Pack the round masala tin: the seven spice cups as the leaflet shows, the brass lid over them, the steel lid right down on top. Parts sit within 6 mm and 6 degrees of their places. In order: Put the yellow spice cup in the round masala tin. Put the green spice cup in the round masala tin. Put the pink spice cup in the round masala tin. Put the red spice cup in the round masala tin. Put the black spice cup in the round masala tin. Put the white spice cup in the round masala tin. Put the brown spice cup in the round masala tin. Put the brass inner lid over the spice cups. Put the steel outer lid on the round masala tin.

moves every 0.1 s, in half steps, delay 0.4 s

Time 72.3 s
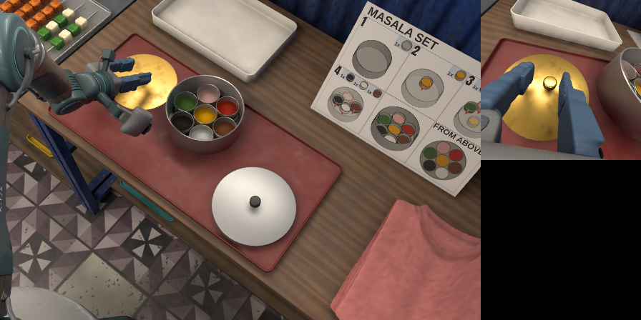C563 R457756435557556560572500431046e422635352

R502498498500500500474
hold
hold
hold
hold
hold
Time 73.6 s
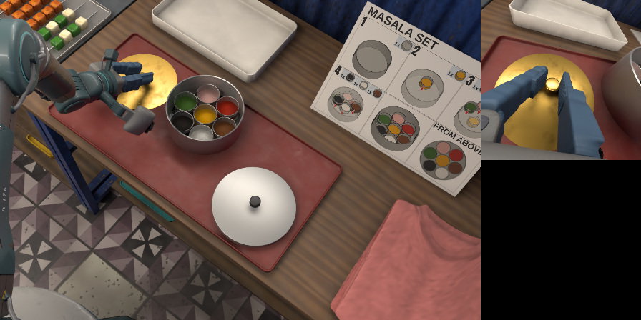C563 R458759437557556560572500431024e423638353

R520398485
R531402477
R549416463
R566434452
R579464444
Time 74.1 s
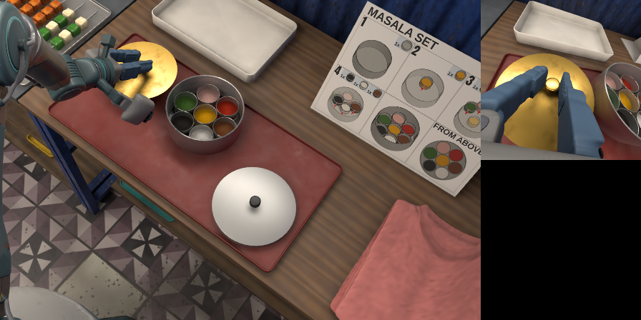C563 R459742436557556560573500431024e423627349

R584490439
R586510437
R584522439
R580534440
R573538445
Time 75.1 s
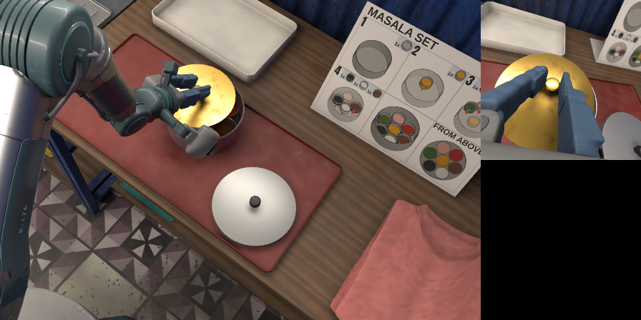C563 R497735410557556560573500431024e448609336

hold
hold
hold
hold
R498498498
hold
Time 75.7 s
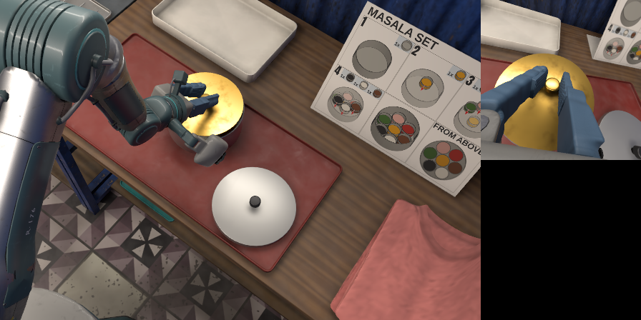C563 R500737407558556560572500431024e452611336

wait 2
R500508498
R500522498
R500532500
R500534500
R498530498
R497524496
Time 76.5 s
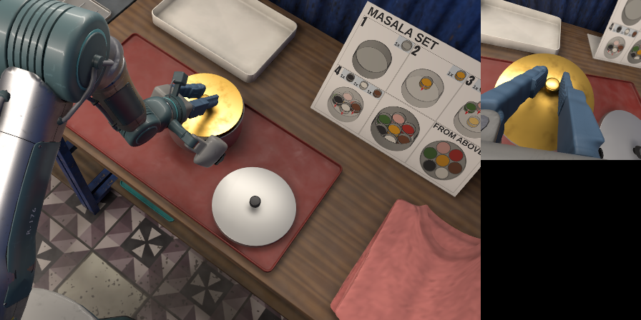C563 R500739408558556560572500431024e453613338

R499516496
R500510498
R500502498
hold
hold
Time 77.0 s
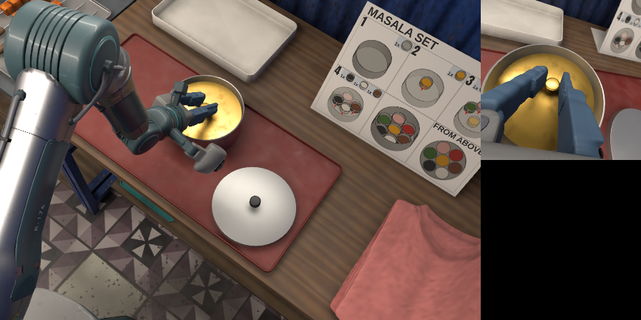C563 R500747408558556560572500431024e454619341

R500500498500500500522
hold
hold
hold
hold
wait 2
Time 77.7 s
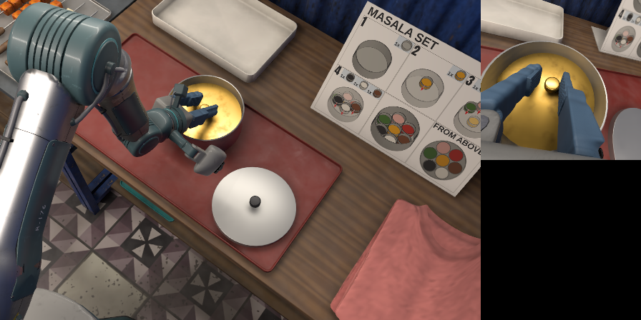C563 R500749408558556560572500431046e454621342

hold
R499484490
R497472480
R498458460500504500500
R505454439500510500500
R518462418500514500500
R531480407500516502500
R536492402498516502500
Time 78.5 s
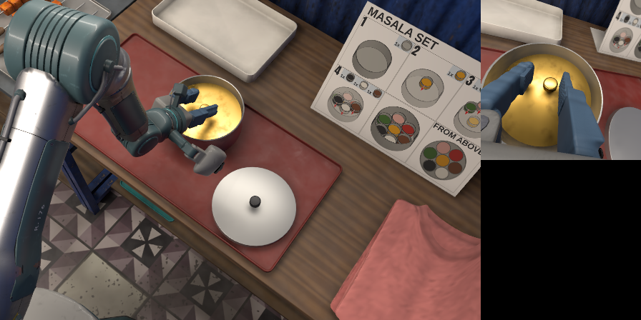C563 R499746406558556560572500431046e454618340

R540498401498516500500
R540502401498516500500
R540506403500516500500
R540510403500518500500
R541516405498518500500
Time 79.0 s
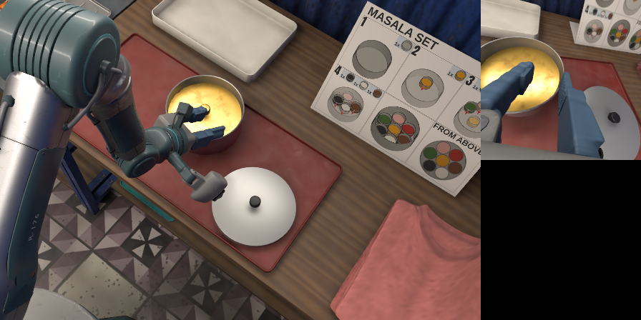C563 R506738382564557551562500422046e459608331

R539520407498516502500
R536524414498514502500
R525524436498512500500
R514520460498508500500
R505512481
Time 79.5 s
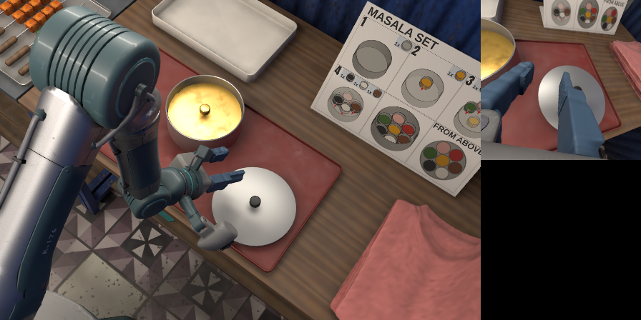C563 R517742356570558541550500413046e472609326

R501502494500502498500
hold
R496496501
R498498500
R507504505
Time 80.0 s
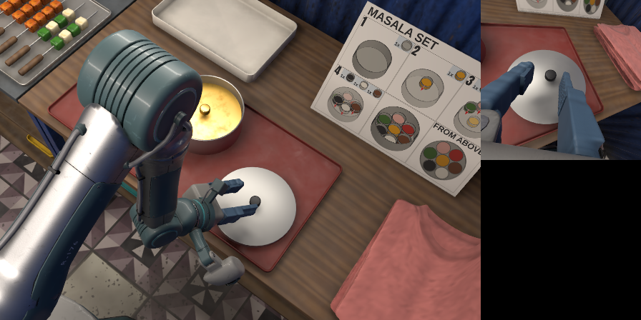C563 R523747344572559535544500410046e479614324

R516512512
R523522517
R525528517
R520526513
R514518512
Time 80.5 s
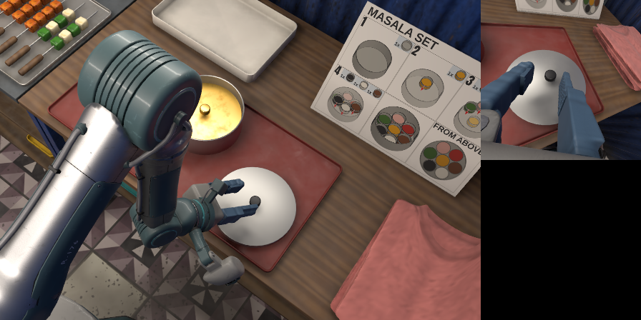C563 R524748345573559535543500410046e479615325

R507510509
R503506506
R500502502
hold
hold
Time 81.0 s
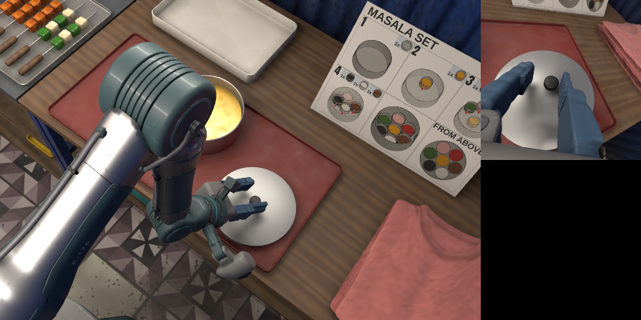C563 R530755349573559535543500410046e483622327

R498498500500500500473
hold
hold
hold
hold
hold
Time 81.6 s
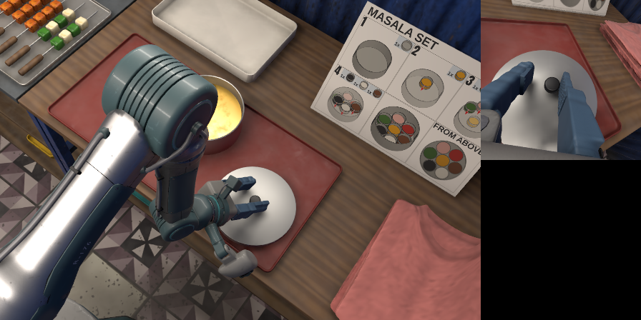C563 R530756350573559535543500410046e483622327

hold
hold
R498496498
hold
hold
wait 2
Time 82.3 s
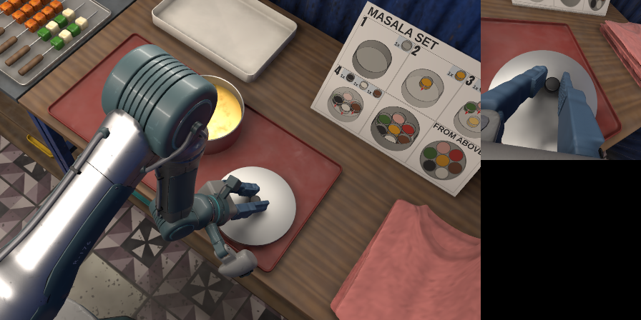C563 R530756350573559535543499410025e483622327

hold
R496496499
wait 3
R498480500
R496458503500498500500
R488432516500494500500
R479416533502488500500
R468418555500486500500
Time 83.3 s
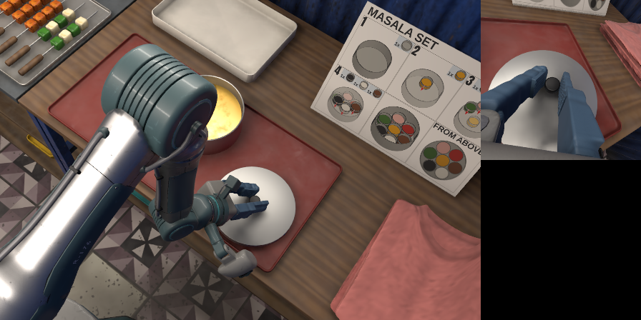C563 R530756350573559535543500410025e483622327

R460430575500486500500
R454444588500486500500
R451456592502484500500
R449466594502484500500
R449474594502484500500
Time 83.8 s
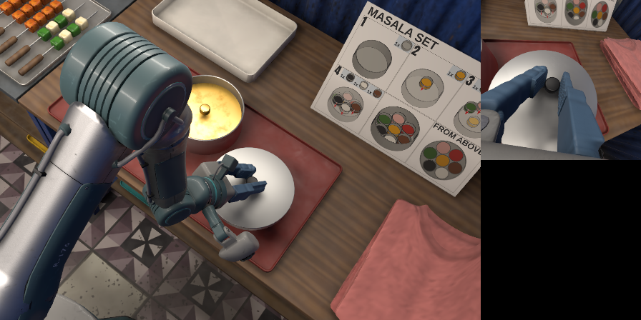C563 R525737359570559541551500414025e470603321

R449484596500484500500
R447494597500484500500
R449506594502484502500
R452516588502484502500
R465522564502488500500
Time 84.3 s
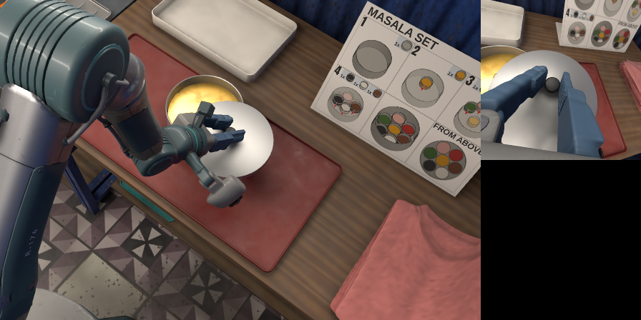C563 R512728385563559550562500422025e457600325

R479524535500492500500
R490514514
hold
hold
hold
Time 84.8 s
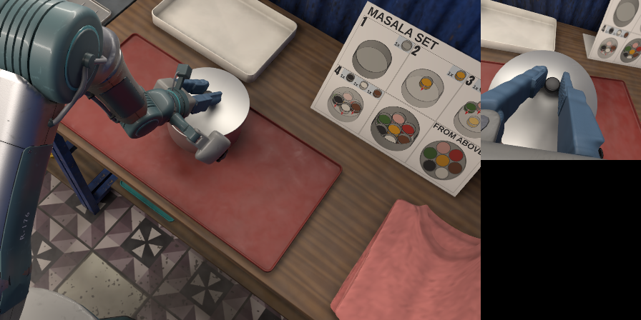C563 R500732407557559557571500430025e452607334

hold
hold
R502498498
hold
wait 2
R501510494
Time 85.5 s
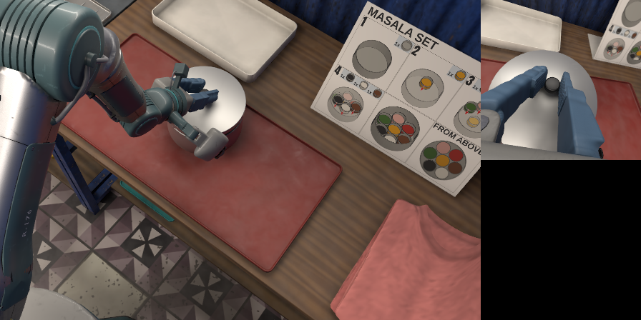C563 R500734408556559558572500431025e452608334

R501522494
R501526496
R500520498
R500514498
R500508498
hold
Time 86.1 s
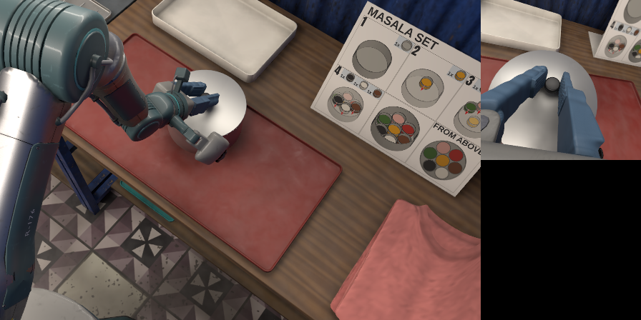C563 R500738408556559558572500431025e453611336

hold
R499504496500500500521
hold
hold
R500500498
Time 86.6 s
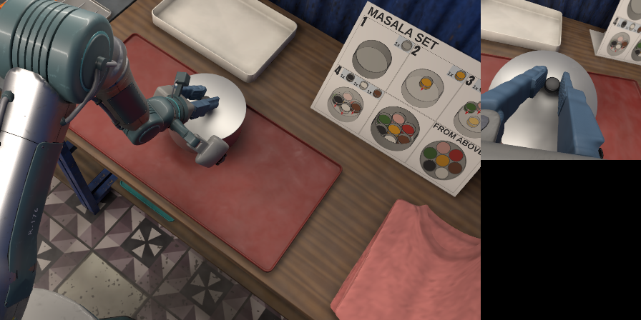C563 R500740408556559558572500431025e453613337

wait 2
R499490492
R496478486
R487456478
R475440467500500500540
R464432461500500500540
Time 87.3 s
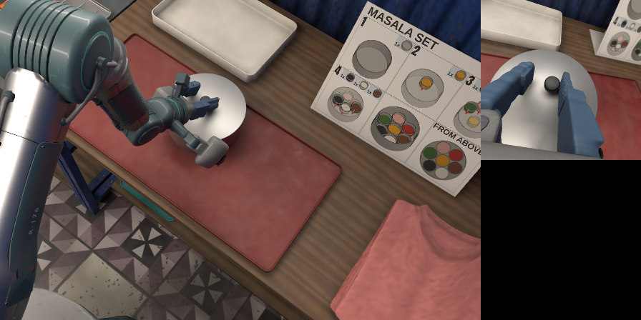C563 R500741408556559558572500431046e453613337

R458432460500500500540
R454434460500500500530
R458438460
R467452468
R479470481
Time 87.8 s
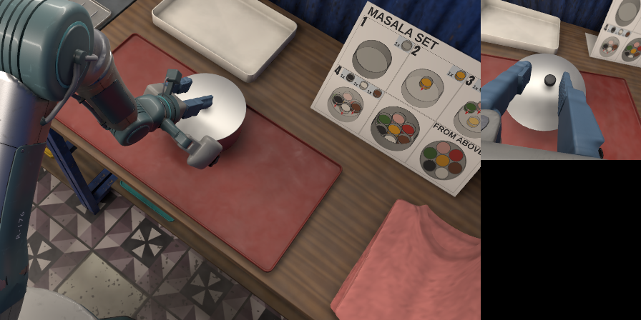C563 R495729401556559558572500431060e449602330

R491486491
hold
hold
hold
hold
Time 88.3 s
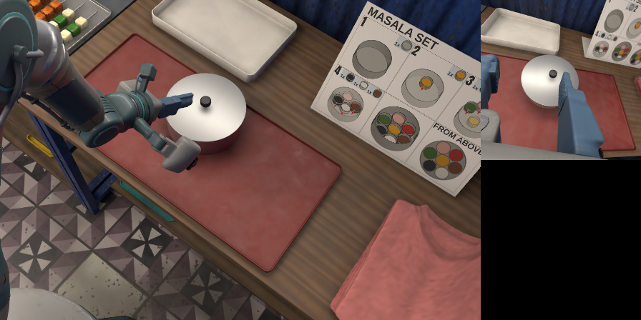C563 R485715392556559558572500431090e441589319

hold
hold
hold
hold
hold
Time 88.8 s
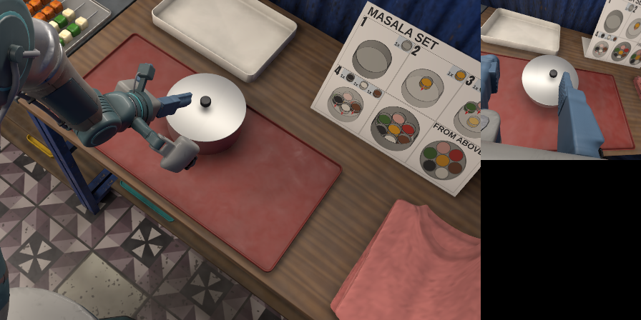C563 R485715392556559558572500431090e441589319

hold
hold
hold
hold
hold
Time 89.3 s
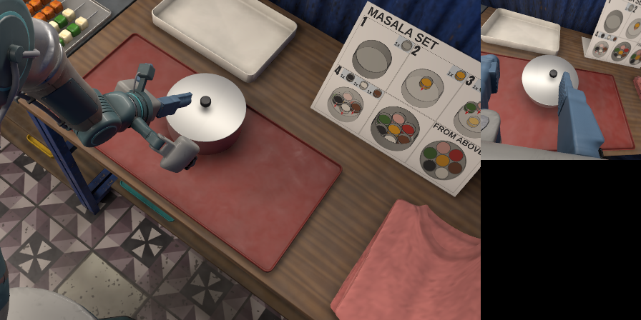C563 R485715392556559558572500431090e441589319

done
